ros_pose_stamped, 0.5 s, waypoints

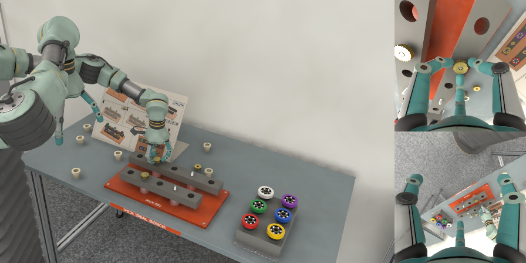R 383 15 445, 0 0 -100, 0 100 0, 142, tips 0 -82 147, 71 41 147, -71 41 147. L 579 373 95, 0 0 -100, -48 87 0, 33, tips 0 26 146, 21 -12 146, -21 -12 145. Base. Camera 705 -855 971, 2 86 -52, 100 2 6
right_pose: {position: {x: 0.3827, y: 0.0146, z: 0.4455}, orientation: {x: -0.001, y: -1.000, z: 0.000, w: 0.002}}
right_gripper: {position: 0.1421}
right_thumb: {thumb_x: 0.0000, thumb_y: -0.0818, thumb_z: 0.1467}
right_index: {index_x: 0.0707, index_y: 0.0408, index_z: 0.1467}
right_middle: {middle_x: -0.0707, middle_y: 0.0408, middle_z: 0.1467}
left_pose: {position: {x: 0.5793, y: 0.3728, z: 0.0949}, orientation: {x: 0.250, y: -0.968, z: -0.001, w: 0.001}}
left_gripper: {position: 0.0334}
left_thumb: {thumb_x: 0.0000, thumb_y: 0.0255, thumb_z: 0.1456}
left_index: {index_x: 0.0208, index_y: -0.0119, index_z: 0.1457}
left_middle: {middle_x: -0.0213, middle_y: -0.0124, middle_z: 0.1453}
base: {forward: 0.0000, left: 0.0000, turn_left: 0.000}

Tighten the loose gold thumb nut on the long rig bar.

right_pose: {position: {x: 0.3828, y: 0.0144, z: 0.4455}, orientation: {x: -0.001, y: -1.000, z: 0.000, w: 0.002}}
left_pose: {position: {x: 0.5789, y: 0.3730, z: 0.0950}, orientation: {x: 0.553, y: -0.833, z: 0.000, w: 0.002}}
left_gripper: {position: 0.0256}
left_thumb: {thumb_x: 0.0000, thumb_y: 0.0256, thumb_z: 0.1469}
left_index: {index_x: 0.0219, index_y: -0.0125, index_z: 0.1467}
left_middle: {middle_x: -0.0217, middle_y: -0.0130, middle_z: 0.1466}
base: {forward: -0.0001, left: -0.0002, turn_left: 0.000}
